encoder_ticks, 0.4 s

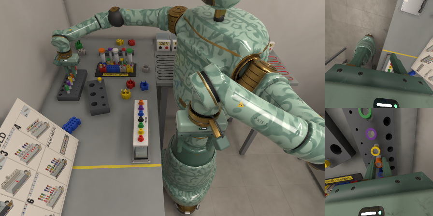R joints 86 50 -98 51 -110 90 -90, 544 -489 66, 0 1 -100, 90 -44 -1, 18. L joints 117 70 -86 117 163 -140 -11, 362 332 328, -1 0 -100, 90 -43 -1, 68. Torso joints 402. Base. Camera 619 559 805, -38 -59 -72, -87 50 5
3024,2621,930,2627,792,3068,1021,18,3378,2840,1068,3381,3903,460,1922,68,402,0,0,2048

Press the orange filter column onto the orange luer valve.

3096,2645,912,2671,768,3138,1012,0,3378,2840,1068,3382,3903,461,1922,68,402,0,0,2048
